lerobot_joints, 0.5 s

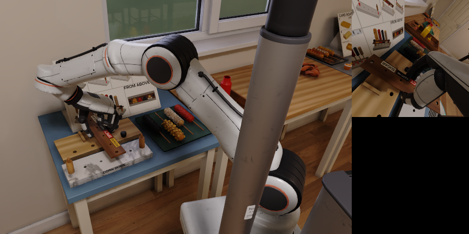R joints -50 45 71 -64 100 96, 561 400 96, 1 1 -100, 40 -92 0, 51, tips 22 30 176, 33 102 178, 9 103 178, -14 61 80, -31 59 72. Torso joints 468. Base. Camera -327 346 749, 80 -21 -56, -23 -97 4
{"j1.pos": -50.2, "j2.pos": 44.9, "j3.pos": 70.9, "j4.pos": -63.8, "j5.pos": 100.5, "j6.pos": 95.5, "grip.pos": 37, "thumb_x.pos": 22.0, "thumb_y.pos": 30.3, "thumb_z.pos": 176.3, "index_x.pos": 33.2, "index_y.pos": 102.5, "index_z.pos": 178.2, "middle_x.pos": 9.2, "middle_y.pos": 102.6, "middle_z.pos": 177.9, "ring_x.pos": -14.1, "ring_y.pos": 61.1, "ring_z.pos": 79.6, "little_x.pos": -31.0, "little_y.pos": 59.2, "little_z.pos": 72.4, "t1.pos": 468.0, "forward.pos": 0.0, "left.pos": 0.0, "turn_left.pos": 0.0}

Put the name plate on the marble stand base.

{"j1.pos": -47.6, "j2.pos": 53.3, "j3.pos": 55.7, "j4.pos": -63.9, "j5.pos": 130.1, "j6.pos": 105.0, "grip.pos": 26, "thumb_x.pos": 22.9, "thumb_y.pos": 45.4, "thumb_z.pos": 173.4, "index_x.pos": 32.3, "index_y.pos": 94.3, "index_z.pos": 176.8, "middle_x.pos": 9.0, "middle_y.pos": 94.6, "middle_z.pos": 175.9, "ring_x.pos": -14.3, "ring_y.pos": 61.5, "ring_z.pos": 79.2, "little_x.pos": -30.5, "little_y.pos": 59.1, "little_z.pos": 72.4, "t1.pos": 468.0, "forward.pos": 0.0, "left.pos": -0.2, "turn_left.pos": 0.0}
